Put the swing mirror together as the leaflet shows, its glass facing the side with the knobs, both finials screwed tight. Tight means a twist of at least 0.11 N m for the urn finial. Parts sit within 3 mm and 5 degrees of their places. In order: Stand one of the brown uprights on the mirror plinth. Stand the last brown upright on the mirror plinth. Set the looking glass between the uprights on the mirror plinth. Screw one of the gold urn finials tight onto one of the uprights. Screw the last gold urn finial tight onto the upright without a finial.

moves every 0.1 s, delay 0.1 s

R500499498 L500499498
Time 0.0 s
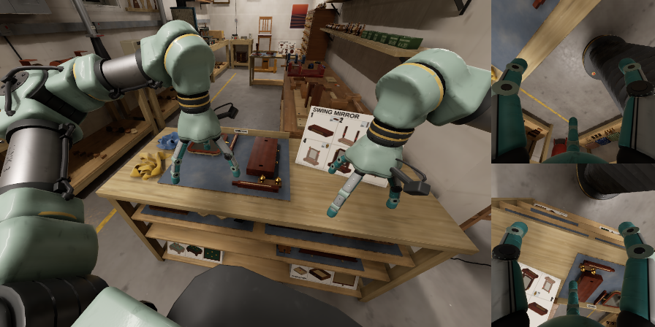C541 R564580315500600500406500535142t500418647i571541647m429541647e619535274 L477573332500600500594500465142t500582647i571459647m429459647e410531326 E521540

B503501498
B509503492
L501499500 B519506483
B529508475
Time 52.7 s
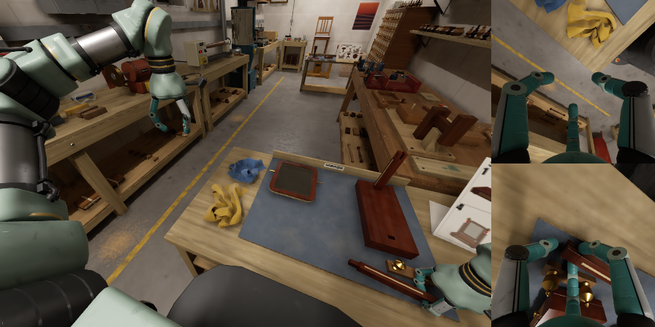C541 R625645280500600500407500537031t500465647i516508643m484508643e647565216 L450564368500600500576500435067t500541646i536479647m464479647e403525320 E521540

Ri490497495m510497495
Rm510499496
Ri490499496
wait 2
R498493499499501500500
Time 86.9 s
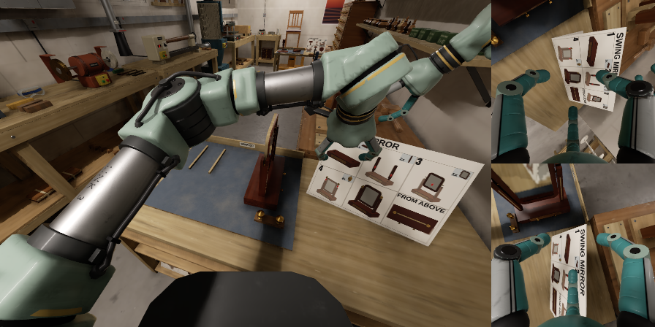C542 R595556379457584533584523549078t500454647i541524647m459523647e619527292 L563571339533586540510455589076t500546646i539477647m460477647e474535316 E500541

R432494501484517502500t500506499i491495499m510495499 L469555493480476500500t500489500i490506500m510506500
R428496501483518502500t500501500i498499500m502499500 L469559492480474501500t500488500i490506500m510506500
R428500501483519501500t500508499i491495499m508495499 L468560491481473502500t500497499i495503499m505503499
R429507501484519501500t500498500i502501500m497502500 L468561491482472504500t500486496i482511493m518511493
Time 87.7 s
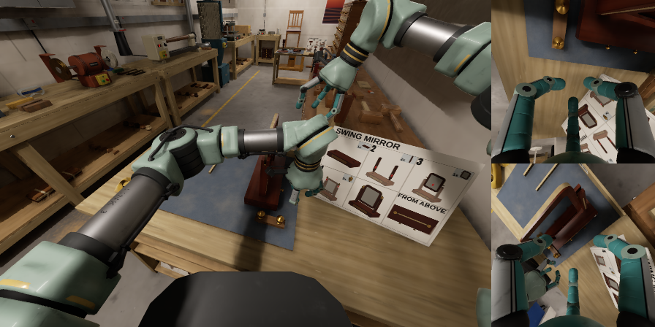C542 R551560380466593516594534500073t500455647i538522646m462522646e599520305 L543610334511598514454493589027t500525644i517490643m483490642e467557320 E500541

R443519501488516499500 L473550493488476507500
R456516500491512499500 L479539494492481506500
R469511499494508499500 L485527495494487504500
R483505498497505500500 L492513497497493502500
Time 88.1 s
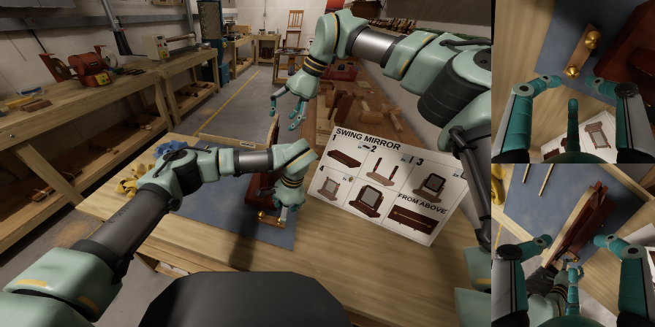C542 R532568380470595508592531477073t500455647i538522646m461523646e583522313 L534629331501600501430500572044t500530646i526485646m474485646e464573319 E500541

R492501497499502500500
R498499498
hold
hold
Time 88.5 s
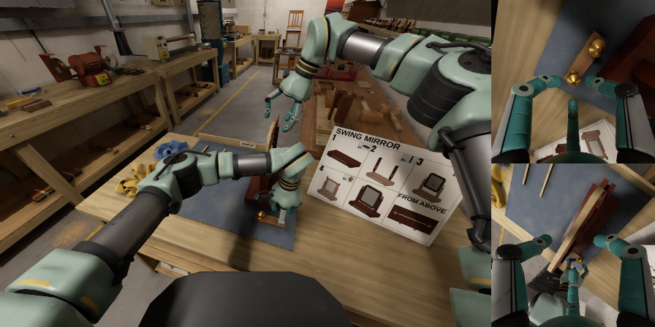C542 R530569380470595508592531475073t500455647i538522646m461523646e581523314 L533630331500600500429500570044t500530646i526485646m474485646e463574319 E500541

hold
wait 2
R498499499
hold
hold
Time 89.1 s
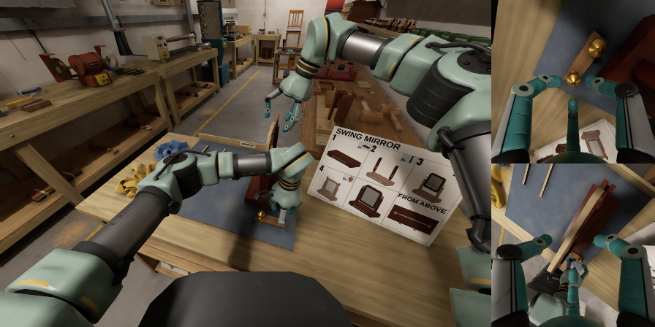C542 R530569381470595508592531475073t500455647i538522646m461523646e580523314 L533630331500600500429500570044t500530646i526485646m474485646e463574319 E500541

hold
L499501499
L499504499
L499509499500500501500
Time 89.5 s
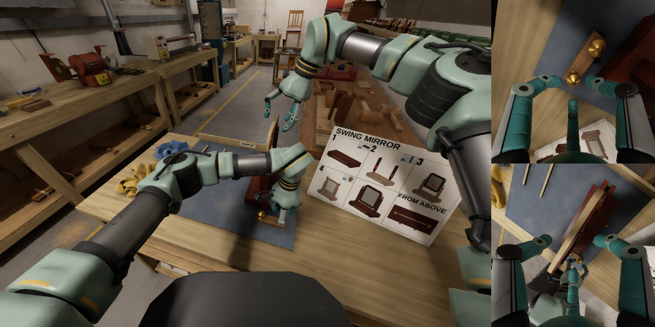C542 R530569381470595508592531475073t500455647i538522646m461523646e580523314 L533631331500600500429500570044t500530646i526485646m474485646e463574319 E500541

L499512499
L500516499
L499517500
L499514499
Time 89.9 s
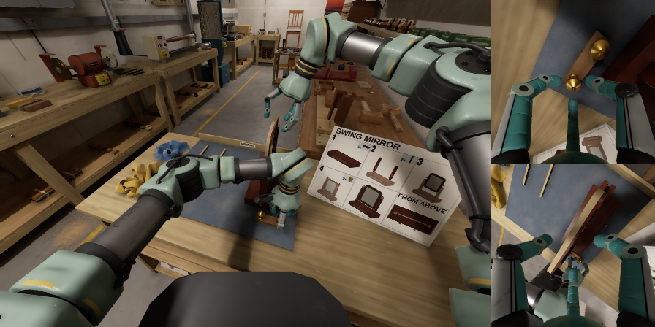C542 R530569381470595508592531476073t500455647i538522646m461523646e580523314 L533636331499600500429500570044t500530646i526485646m474485646e464577318 E500541

L499510499
L499505499
hold
hold
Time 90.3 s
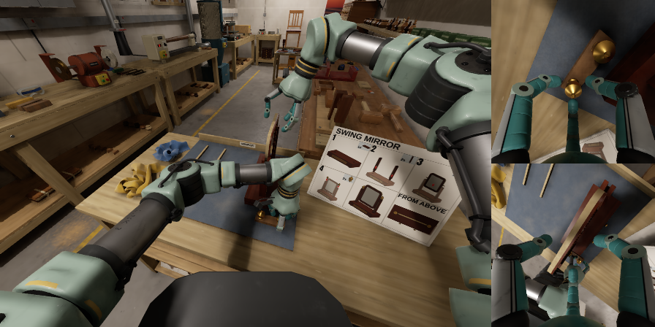C542 R530569381470595508592531476073t500455647i538522646m461523646e580523314 L533639331499600500429500570044t500530646i526485646m474485646e464579317 E500541

hold
Lt500496500i497502500m503502500
Lt500495500i496502500m504502500
Lm504502500
Lt500495500i496502500m504502500
Lt500495500i496502500m504502500
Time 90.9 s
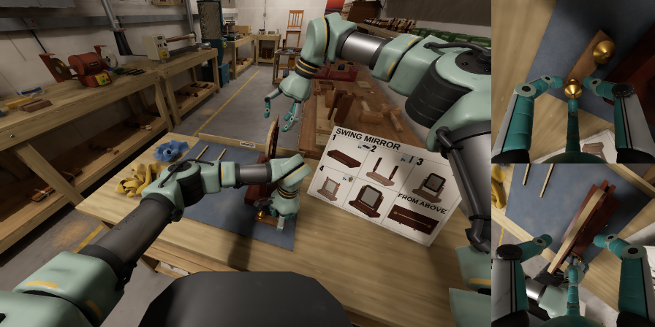C542 R530569381470595508592531476073t500455647i538522646m461523646e580523314 L533639331499600500429500570035t500525646i522487646m478487646e464579317 E500541

Lt500495500i496502500m504502500
Lt500495500i496502500m504502500
Lt500495500i496502500m504503500
Lt500501500i496502500m499500500
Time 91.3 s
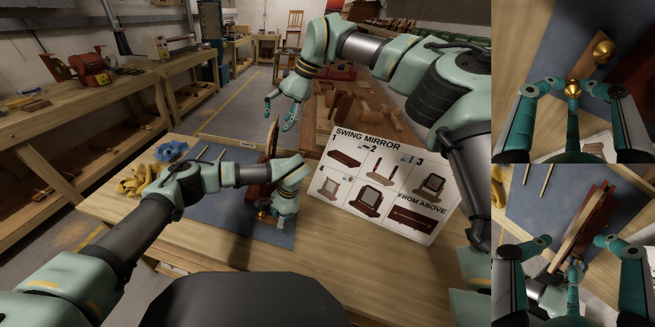C542 R530569381470595508592531476073t500455647i538522646m461523646e580523314 L533639331499600500429500570026t500520647i518489646m481489647e464579317 E500541

Lt500499500i500501500m501501500
Lt500493497i493505496m508505496
Lt500488495i488507493m515509493
Lt500488495
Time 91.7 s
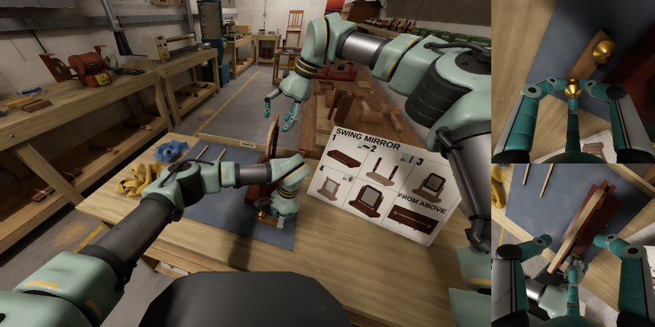C542 R530569381470595508592531476073t500455647i538522646m461523646e580523314 L533639331499600500429500570022t500518646i516491646m483490646e464579317 E500541

Li488506494
R499498498
R499493498 L499495499
R499488498 L499490499500499500500
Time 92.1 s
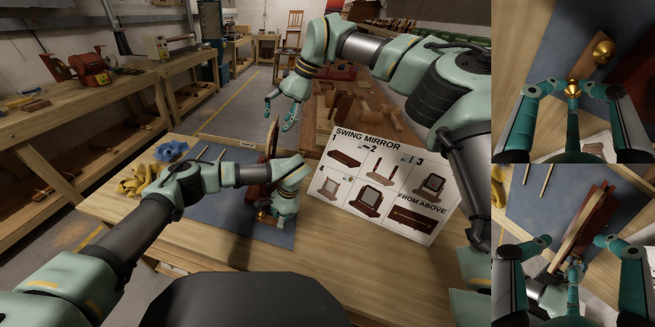C542 R530569381470595508592531475073t500455647i538522646m461523646e580523314 L533639331499600500429500570022t500518646i516491646m483490646e464579317 E500541

R499489497 L498478501500496500500
R500495497 L497467502500493499500
R500509497 L495453506501487499500
R501522498 L493443508500483500500t500488495i486507493m514510492
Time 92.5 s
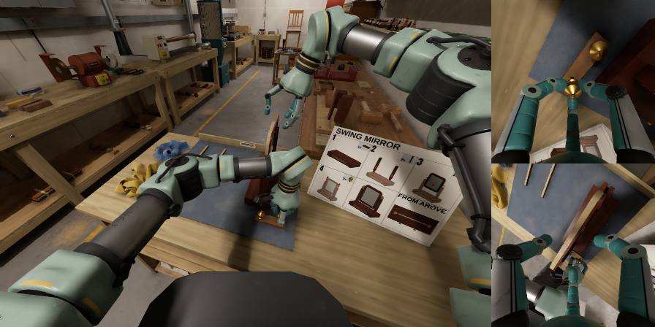C542 R530567381470595508592531476073t500455647i538522646m461523646e580522314 L532630332500600500424500565022t500518646i516491646m483490646e463573319 E500541

R501530498 L492435510500479500500t500487494i484509492m516511491
R503529498 L492432511500477500500t500485492i483510490m518512489
R507522496 L492431511500476500500
R510514494 L492431511500475500500t500486493i483509490e502457501
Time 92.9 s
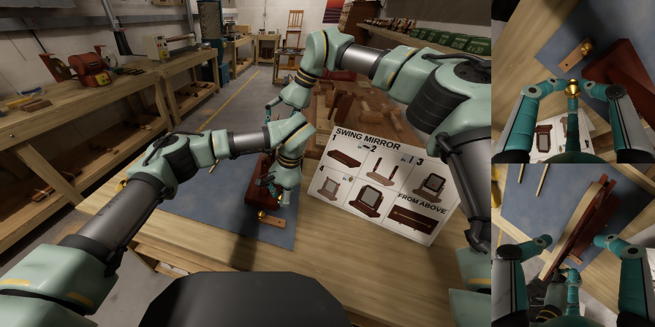C542 R531576381470595508592531475073t500455647i538522646m461523646e583526314 L530610336500600500411500545021t500517646i516491646m483490646e462563320 E500541

R514507493 L491431511500475500500e503458499
R516502493 L491432511500475500500
R518502493 L491436512500474500500
R518501493 L490442513500471500500e503454492
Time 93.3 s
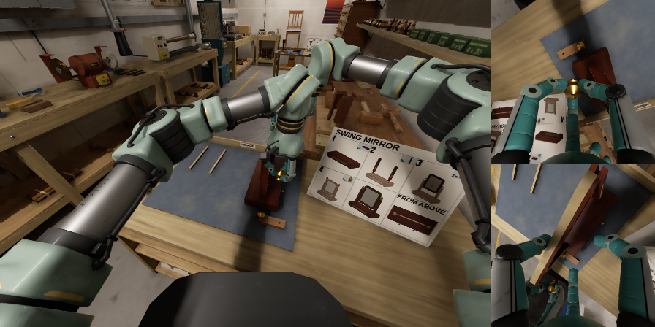C542 R537580379470595508592531476073t500455647i538522646m461523646e590529313 L527585341500600500401500512021t500517646i516491646m483490646e462544320 E500541

R518502494 L488455517500464500500
R517504493 L485471520500457500500
R516506493 L483489524500451500500e498493498
R515508494 L483503526500449500500
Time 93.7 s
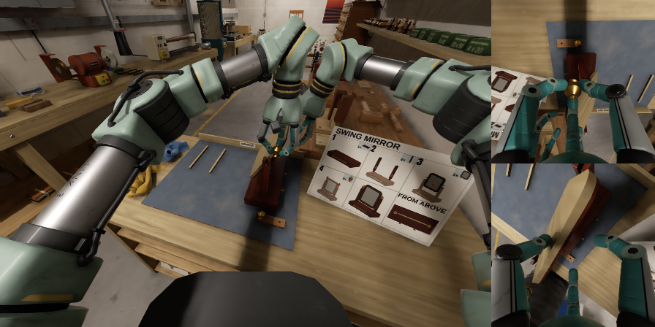C542 R544581377470595508592531476074t500455647i538522646m461523646e596529310 L523572348500600500407500464021t500517646i516491646m483490646e462534318 E500541

R514510494 L484512523500455500500
R514511495 L488515517500465500500
R512511495 L492512509501478500500
R510510495t500501500 L496510503
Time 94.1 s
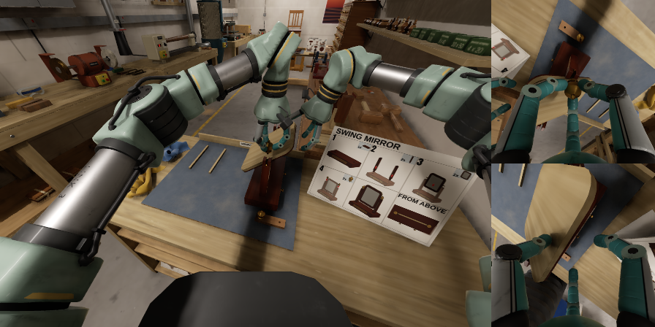C542 R549585376470595508592531476074t500454647i538522646m461523646e600531308 L519577355500600500432500426021t500517646i516491646m483490646e461538319 E500541

R507508495
R505506496
L499499498500500500500
Rt500502500
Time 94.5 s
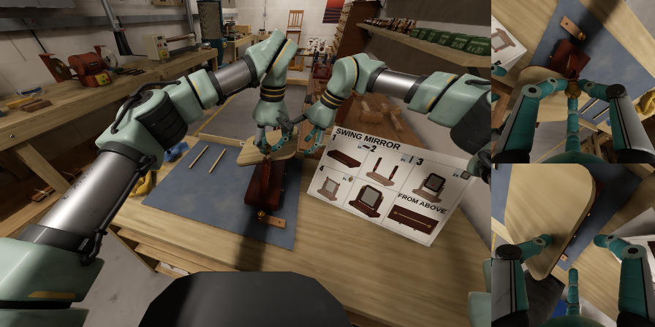C542 R551588375470595508592531476074t500454647i538522646m461523646e602533308 L518578355500600500435500424021t500517646i516491646m483490646e460539319 E500541

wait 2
L499499498
hold
L500500497
L501501496
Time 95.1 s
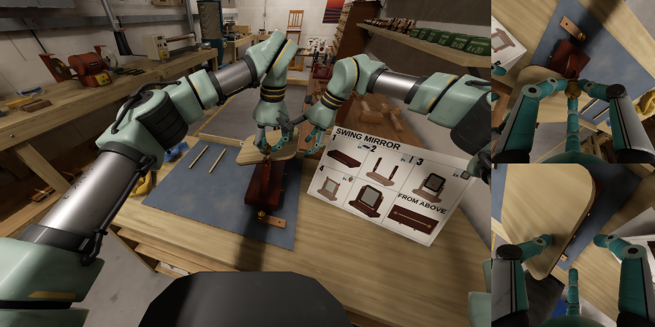C542 R551588375470595508592531476073t500455647i538522646m461523646e603533308 L518579355500600500435500424021t500517646i516491646m483490646e460539319 E500541

L501502495
L501503496
L500504497
L499505498
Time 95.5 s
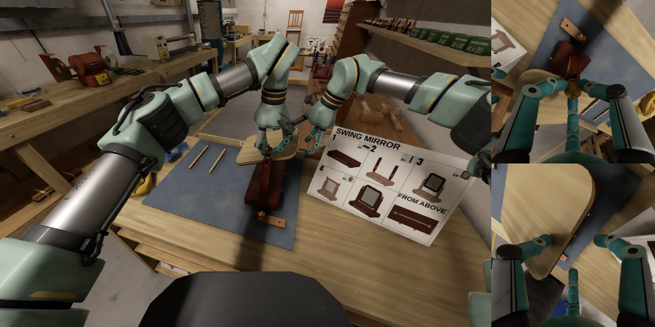C542 R551588375470595508592531476073t500455647i538522646m461523646e603533308 L519580354500600500435500424021t500517646i516491646m483490646e460540320 E500541

L498505499
L498505499
L499504499
L499505498
